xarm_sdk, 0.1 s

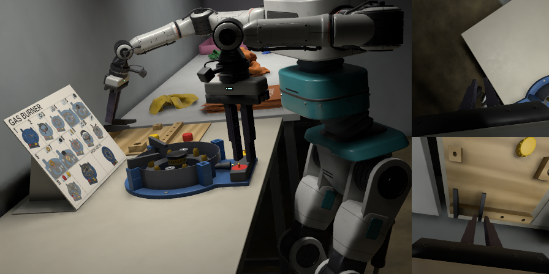R 590 -600 86, 33 -17 -93, 50 87 1, 21. L 450 408 178, 0 0 -100, 61 -79 0, 21. Base. Camera 867 1586 587, -26 -92 -28, -94 31 -14
right.set_servo_cartesian([590.3, -599.6, 85.6, 179.4, 21.6, 150.1])
right.set_gripper_position(142)
left.set_servo_cartesian([450.4, 408.5, 178.3, -179.9, -0.1, 37.4])
left.set_gripper_position(137)
base.move(0.0, 0.0, 0.0)

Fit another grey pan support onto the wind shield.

right.set_servo_cartesian([590.4, -599.5, 77.6, 180.1, 21.5, 150.3])
left.set_servo_cartesian([450.7, 408.3, 178.5, -179.9, -0.1, 37.4])
base.move(0.0, -0.1, 0.0)
